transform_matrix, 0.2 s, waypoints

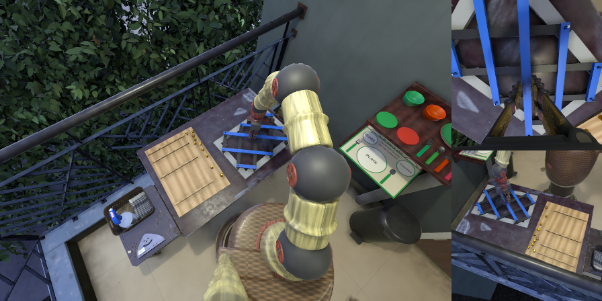R 627 98 691, 0 1 -100, -100 0 0, 20. Base. Camera 42 199 1682, 42 4 -91, 10 -99 0
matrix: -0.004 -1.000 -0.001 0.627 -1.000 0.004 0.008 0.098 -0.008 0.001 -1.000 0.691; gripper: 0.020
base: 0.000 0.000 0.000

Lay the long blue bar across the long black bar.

matrix: -0.005 -1.000 0.001 0.628 -1.000 0.005 0.004 0.098 -0.004 -0.001 -1.000 0.688; gripper: 0.013
